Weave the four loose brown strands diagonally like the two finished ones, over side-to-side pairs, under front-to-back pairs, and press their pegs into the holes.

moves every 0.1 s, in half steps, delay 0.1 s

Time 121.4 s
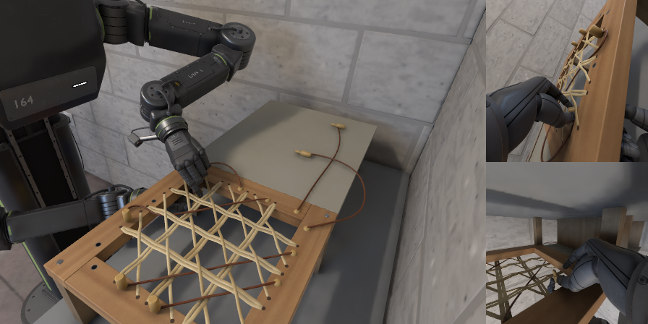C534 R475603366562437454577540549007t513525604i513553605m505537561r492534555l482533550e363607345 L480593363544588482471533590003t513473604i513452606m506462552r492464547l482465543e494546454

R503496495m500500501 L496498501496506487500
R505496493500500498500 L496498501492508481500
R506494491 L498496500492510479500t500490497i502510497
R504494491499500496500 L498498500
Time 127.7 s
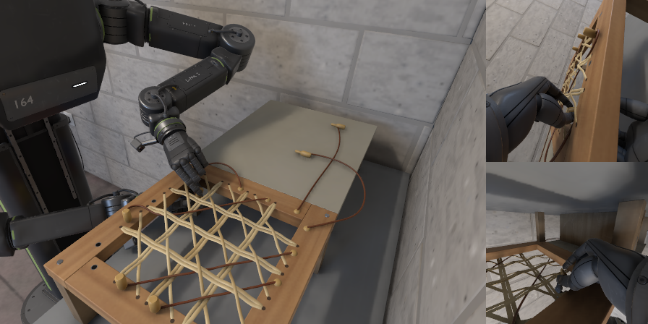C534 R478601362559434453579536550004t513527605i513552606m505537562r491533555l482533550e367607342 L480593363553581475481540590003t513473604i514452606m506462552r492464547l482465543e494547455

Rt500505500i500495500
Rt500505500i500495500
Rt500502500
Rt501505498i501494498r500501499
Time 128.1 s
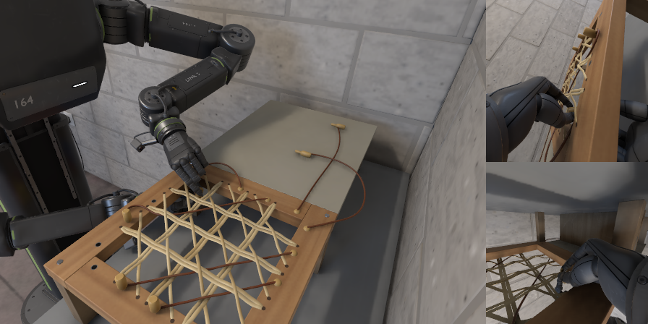C534 R478601362559434453579536550000t512531605i513548606m505537562r491533555l482533550e367607342 L480593363553581475481540590003t513473604i514452606m506462552r492464547l482465543e494547455

Rt501506497i501493497m500500497r500500498l501500498
Rt501509497i502492497r500500497
Ri501492498
Rm500500497r500500498l500500498
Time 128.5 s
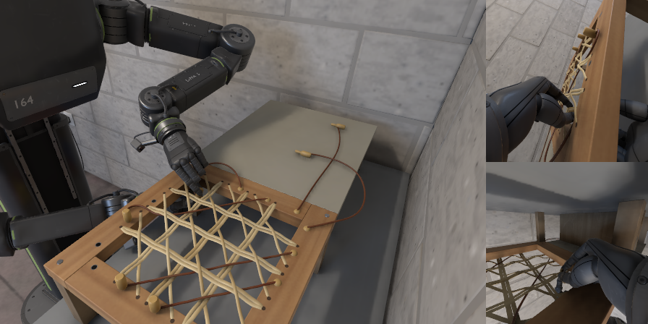C534 R478601362559434453579536550000t513532604i514547606m505537559r491533553l482533548e367607342 L480593363553581475481540590003t513473604i514452606m506462552r492464547l482465543e494547455

Rr500501498
hold
Rm500500498r500501498l500501499
Rt501506499i501494498m500500499
Rt500502499i500498499r500499500l501500500
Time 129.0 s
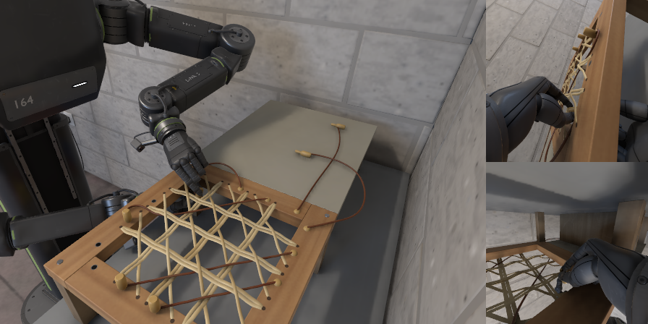C534 R478601362559434453579536550000t512532604i513547606m505537556r491534550l482533546e367607342 L480593363554581475481540590003t513473604i514452606m506462552r492464547l482465543e494547455

Rt500499500i500501500m500500501r500499501l500499501
Ri500501500
Rt500498500i500502500
Rt500498500i499502500
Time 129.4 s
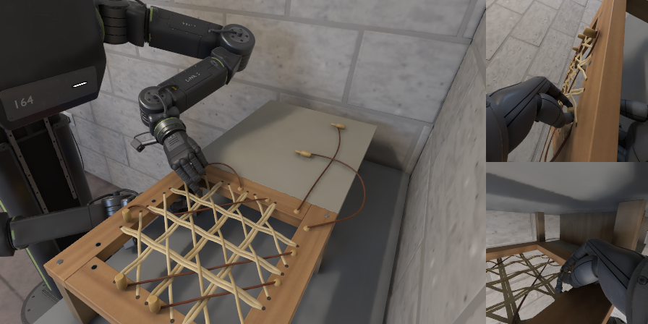C534 R478601362559434453579536550000t512531605i513548606m505537557r492533551l482533547e367607342 L480593363553581475481540590003t513473604i514452606m506462552r492464547l482465543e494547455

Rt500494500i499507500m500500501r500500501
Rm500499503r500500502l501500501
Rt501497500i500504499
Ri500500499m500499503r500500502l501500501
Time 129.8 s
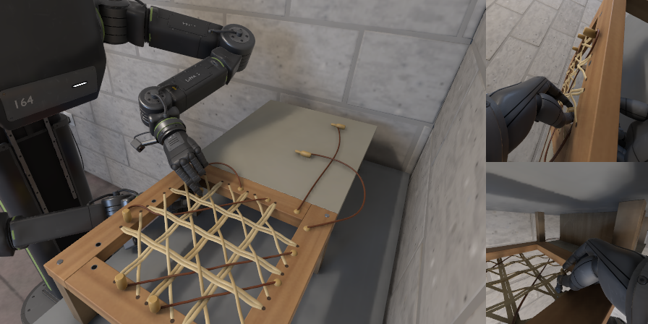C534 R478601362559434453579536550007t512526605i513554606m505536559r492533552l482533547e367607342 L480593363553581475481540590003t513473604i514452606m506462552r492464547l482465543e494547455

Rm500500502r500500502l500500501
Rl500500501
Rm500501501l500500501
R496498503m500501501r500500501l500500501
Rl500500501
R496500503
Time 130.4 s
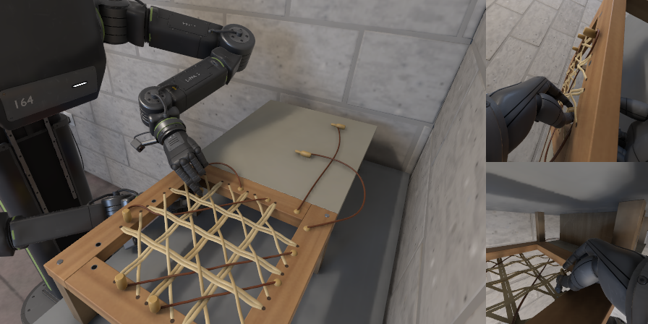C534 R478601363559434453579536550007t513525605i513553605m505537562r492533555l482532549e367607342 L480593363553581475481540590003t513473604i514452606m506462552r492464547l482465543e494547455

R496500503
hold
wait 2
R499498496
R501498494
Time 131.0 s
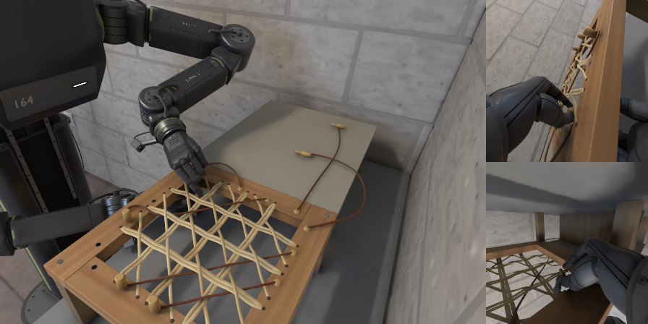C534 R478601363559434453579536550007t513525605i513553605m505537562r492533555l482532550e366607342 L480593363553581475481540590003t513473604i514452606m506462552r492464547l482465543e494547455

hold
hold
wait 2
Rt500506500i501495500
hold
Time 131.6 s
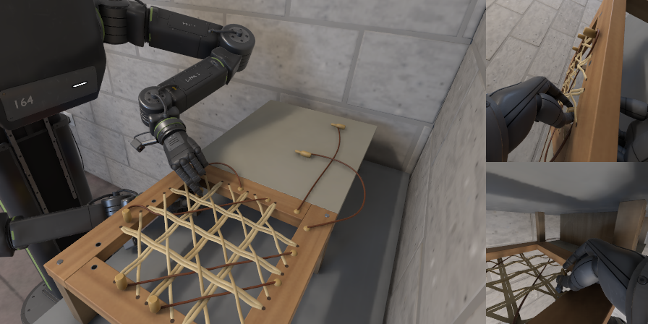C534 R478601362559434453579536550007t513525605i513553605m505537562r492533555l482532550e367607342 L480593363553581475481540590003t513473604i514452606m506462552r492464547l482465543e494547455

Rt500506500i501495500
Rt500506500i500495500
Rt500506500i500495500
Rt500503499i500497499
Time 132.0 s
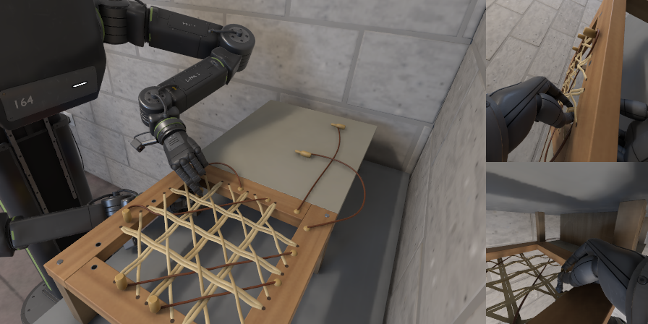C534 R478601362559434453579536550000t513531605i514549606m505537562r492533555l482532550e367607342 L480593363553581475481540590003t513473604i514452606m506462552r492464547l482465543e494547455

Rt500507497i501492497m500500498r500501498l501501499
Rt501509496i502491496m500500497r500500497l501501498
Rt501511496i502490496
Rm500500497r500500498l501500498
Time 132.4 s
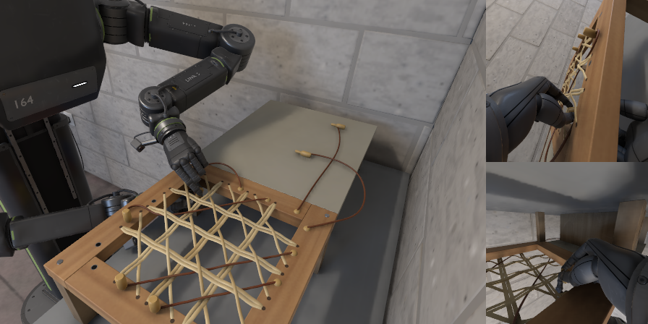C534 R478601362559434453579536550000t513532605i513547605m505537560r492534554l482533549e367607342 L480593363553581475481540590003t513473604i514452606m506462552r492464547l482465543e494547455

Rr500500498l500500498
Rm500500497r500500498
hold
Rm500500497r500500498l500500498
hold
Lt500493498i500506497m500500502r500500501l500500501
Rm500500498r500501498l500501499 Lt500498500i499500499m500501506r500501503l501503503
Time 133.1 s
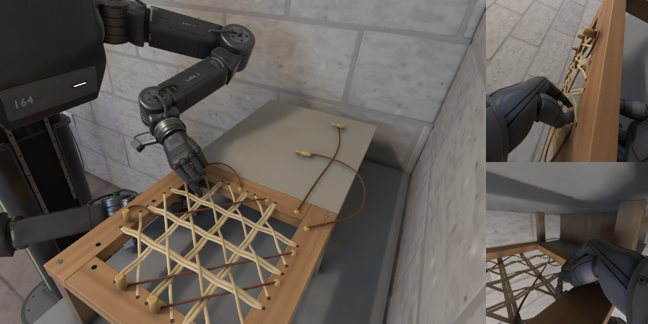C534 R478601362559434453579536550000t513533605i514547605m506537555r492534550l482533545e367607342 L480593363553581475481540590003t513473604i514452606m506462552r492464547l482465543e494547455

Lt500501500i499496500r500502507l501502506
Lt500501500i499496500m500501507l500501503
Li500496500l500500502
L498496500i500498500r500500502l500500501
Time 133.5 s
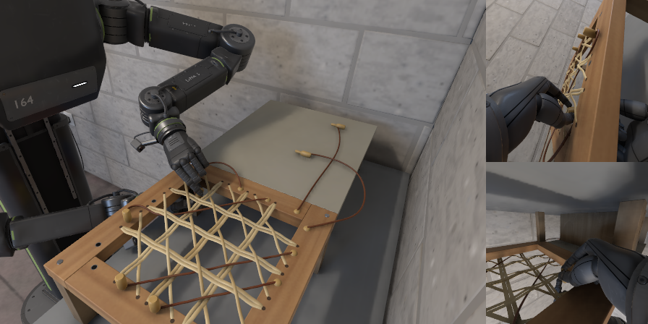C534 R478601362559434453579536550000t513533605i514547605m506537553r492534548l482534544e367607342 L480593363553581475481540590006t512474605i513448605m506463559r492466553l482467548e494547455

R498502500500500502500 L496486503i500499500m499500502l500501502
R498506500501500506500 L493472507i500501500r500500501l500500501
R498510500501500508500 L492464510l500500501
R498510500501500508500 L492462512
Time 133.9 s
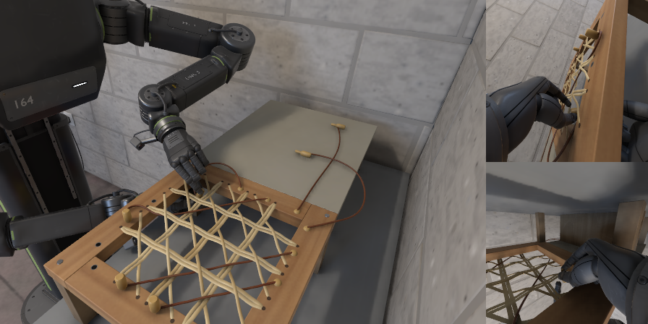C534 R478601362560435453579537550000t512533605i514547605m506537553r492534548l482534544e366607342 L480591363554581475481540590006t512474604i513446605m505464562r492466555l482467549e494546455

L495470507
hold
R498500500
L498498500
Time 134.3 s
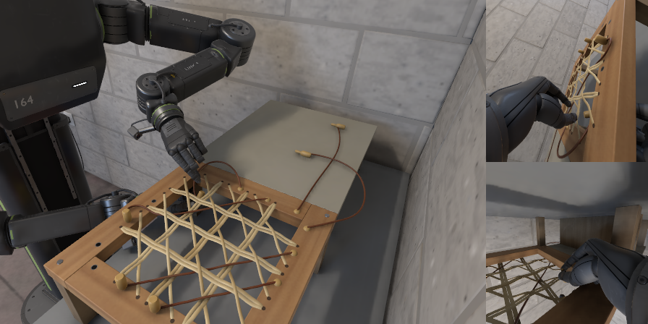C534 R478603362562437453577539550000t512533605i514547605m506537553r492534548l482534544e365607343 L479586364553581475481540590006t512474604i513447605m505464563r492466555l482467550e494544457

hold
hold
R493504495499500504500 L493498493506498513500t500495500i500505500
R485508486499502508500 L485496484513496528500e507474474
R470512469500504510500t503511497m500501499r500501499l500501499 L482494477517494538500t500495500i500506500e507468462
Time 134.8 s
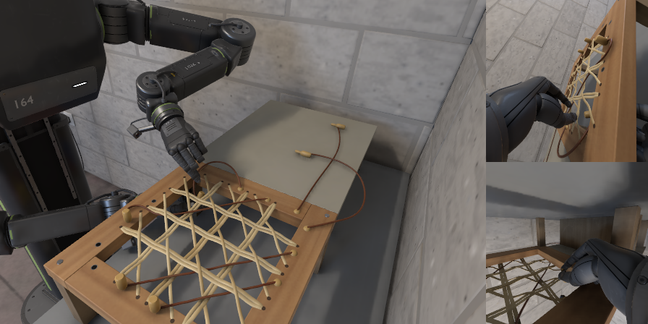C534 R478603362563438453577540550000t512533605i514547605m506537553r492534548l482534544e365607343 L478586364551583477479538590003t512472605i513449606m505464563r492466555l482467550e494543456

R456514451502506512500 L477494474520492541500t501495500i501506500e509468460
R446516441502508512500 L477494474520492543500t500495500i501506500e508470464
R444516439502508510500 L479496475520492543500t500495500e503474463
R457510453501508506500e453490488 L479496475520494543500t500497499i501505498e502476467
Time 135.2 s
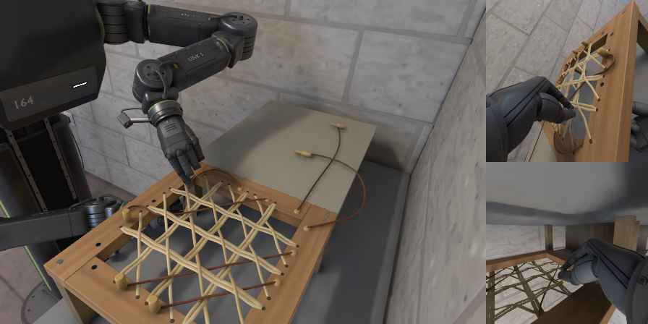C534 R471606354565443450575545548000t513533605i514547605m506538552r492535547l481535543e357606341 L475586360531594489468521592000t513466605i514456606m505464563r492466555l482467550e496539450

R473506472 L479496475520494543500t501492497i502509497m500500498r500500499l501500499e502478467
R488502488 L479496475520494543500t501494498i501505498m501500497r500500498l501499498
L482498477518492541500t501495499i500502499
L487512484514494530500t500495499m500500499
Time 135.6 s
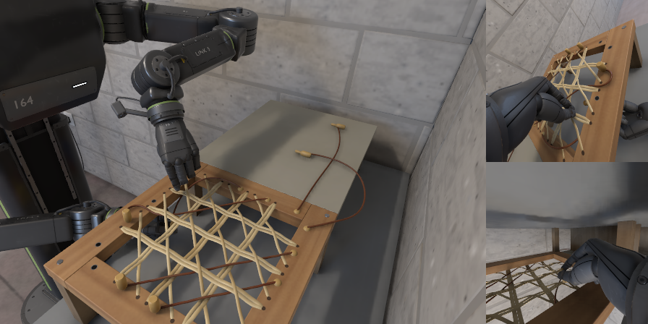C534 R467607349565444448576546546000t513533605i514547605m506538552r492535547l481535543e351605340 L471586357507600501462502592000t512467605i515459605m505463560r492466554l482467548e496535445

L492526489t500496499i499499500m500500501l500500501
L495532495t500496499i500498500r500500501
L497530496498500500500m500500502l500501502
L501524494493500497500r500500502
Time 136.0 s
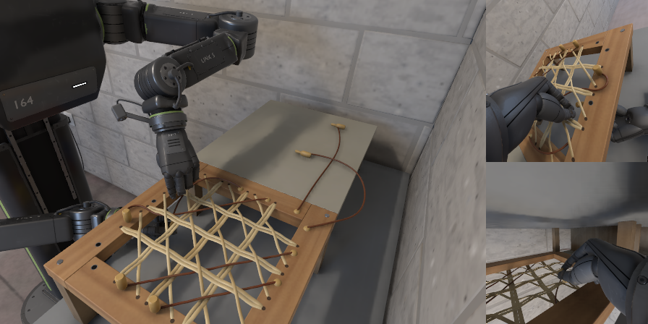C534 R467607349565444448576546546000t513533605i514547605m506538552r492535547l481535543e351605340 L469590355497600505460494591000t512467605i514458605m505464561r492466554l482467549e496536442

L504522487487500496500r500500501
L507520482483500495500t500500499i499496501
L507518482481500495500t500506500i498490501
L504514487485500497500t500510499i498487500
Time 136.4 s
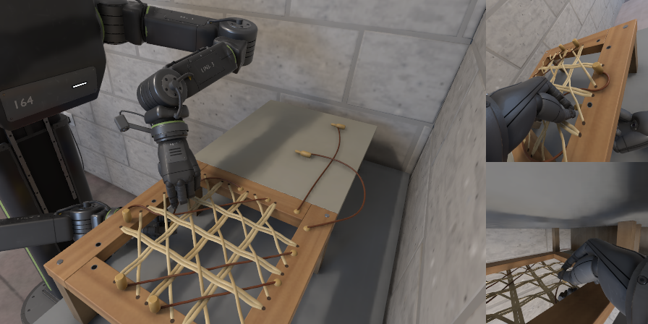C534 R467607349565444448576546546000t513533605i514547605m506538552r492535547l481535543e351605340 L470593352499600499460501592000t512468605i514457605m505464562r492466555l482467550e495540442

R498498500 L501506492
R502490502499500494500
R505484503498500490500 L498500498498500498500t501502500
R505484503498500490500
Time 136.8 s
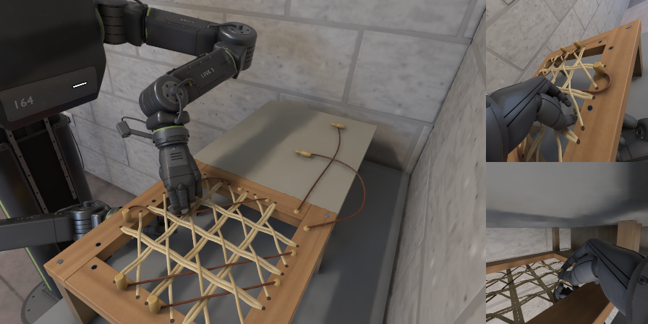C534 R467607349564443448577545546000t513533605i514547605m506538552r492535547l481535543e351605340 L471595351500600494460506592010t512477604i513446605m505463562r492466555l482467550e495543443

hold
hold
hold
hold
R500494502499500494500 L500498502
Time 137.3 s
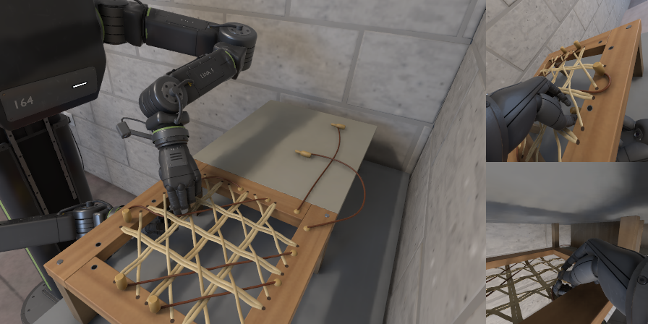C534 R468605350562441449578543546000t513533605i514547605m506538552r492535547l481535543e353605339 L471595351500600493460507592010t513477604i513445605m505463562r492466555l482467550e495543443

R501490504498500490500
R503486504498500488500 L500498502498500498500
R505486505498500488500 Lt500497500i500502500
R505488503 Lt499495500i500505500
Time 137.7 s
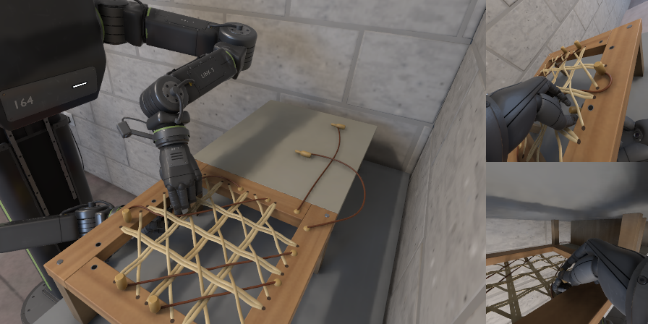C534 R468603350559438449580539545000t513533605i514547605m506538552r492535547l481535543e355605338 L471595351501600493460507591010t513477604i513445605m505463562r492466555l482467550e495543443

R502492502499500494500
R500494502 Lt500496500i501505500
Lt500499500i500501500
Lt501496499i501505499
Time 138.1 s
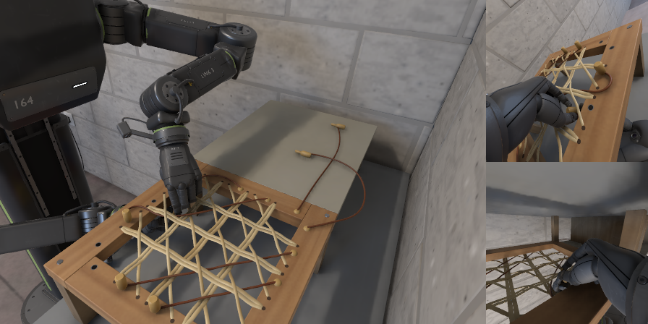C534 R469602350557435450581537545000t513533605i514547605m506538552r492535547l481535543e356605337 L471595351501600492460508591004t512473605i513449606m505463562r492466555l482467550e495543443

R498498500 Lt501493497i501508497m500500497r500500498l500500498
hold
Lt500492498i501508497r500500497l501500498
Lt500495499i501505499m500500497l501500498
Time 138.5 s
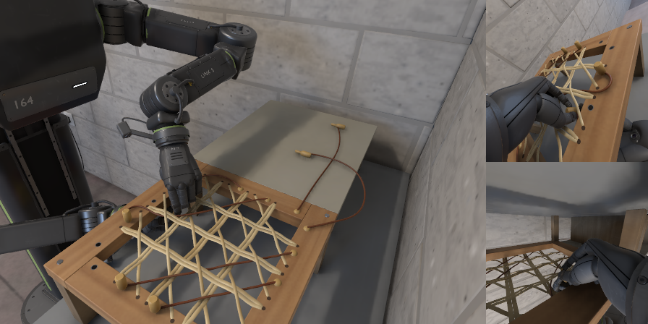C534 R469602350557435450581537545000t513533605i514548605m506538552r492535547l481535543e356605337 L471595351501600492460508591002t513472604i513451605m505463560r492466553l482467548e495543443

Li501504499r500500498
Lt500498500i500502500m500500499r500500499
Lt500500499i500501500m500500502r500500501l500500501
Lt500501500i500500499m500500502
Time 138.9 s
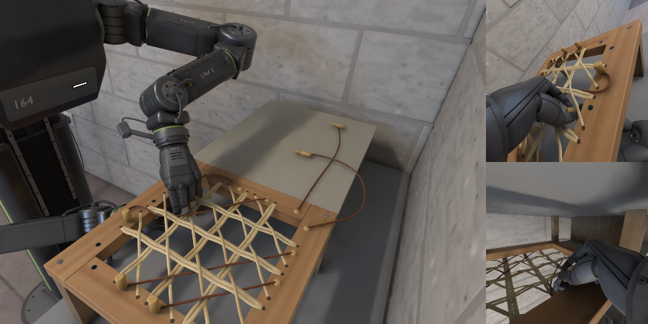C534 R469602350557435450581537545000t513533605i514548605m506538552r492535547l481535543e356605337 L471595351501600492460508591003t513472604i513450606m505463558r492466552l483467547e495543443

Lt500502499i500499499
Lt500502500i499498500
hold
Lt500501500i500498500
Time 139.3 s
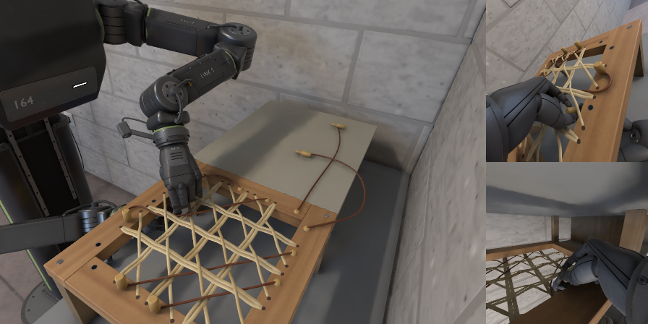C534 R469602350557435450581537545000t513533605i514547605m506538552r492535547l481535543e356605337 L471595351501600492460508591006t513474604i513448605m505463559r492466553l482467548e495543443

hold
hold
Li500499500m500500501r500500501l500500501
Li499498500m500500502r500500502
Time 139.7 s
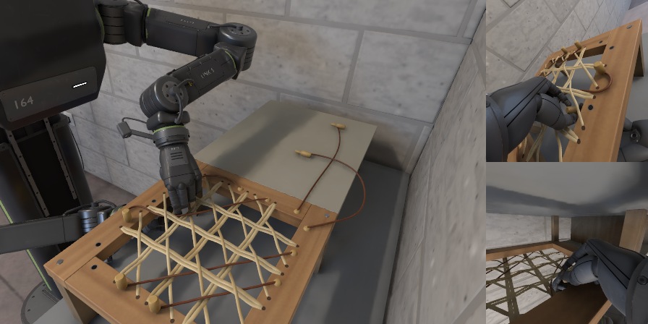C534 R469602350557435450581537545000t513533605i514547605m506538552r492535547l481535543e356605337 L471595351501600492460508591007t513475604i513447605m505463559r492466553l482467548e495543443

Lt500501500l500500501
Lt500501501m500500502l500500501
Lr500500501l500500501
Ll500500501
L498498500498498498500
L498498500496496499500
hold
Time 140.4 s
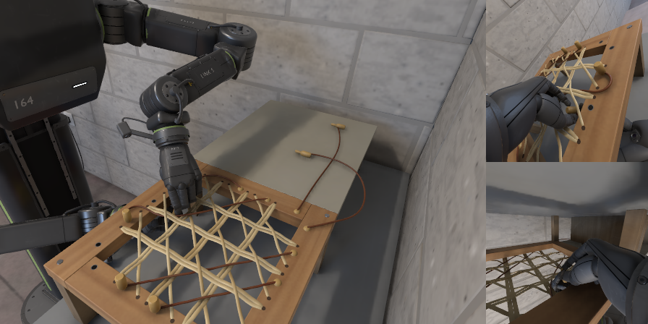C534 R469602350557435450581537545000t513533605i514547605m506538552r492535547l481535543e356605337 L471595351501600492460508591009t512476605i513445605m506463562r492467555l482467550e495544443

hold
hold
hold
Lt500494500i500504501
hold
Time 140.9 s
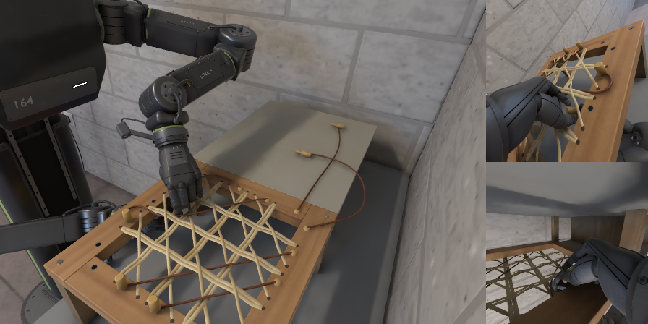C534 R469602350557435450581537545000t513533605i514547605m506538552r492535547l481535543e356605337 L471595351501600490459509591009t512476605i513445605m506463562r492466555l482467550e495544444

Lt500494500i501505500
Lt500498500i501506500
Lt500495498i501507498
Lt501491497i502510497m500500497r500500498l500500498
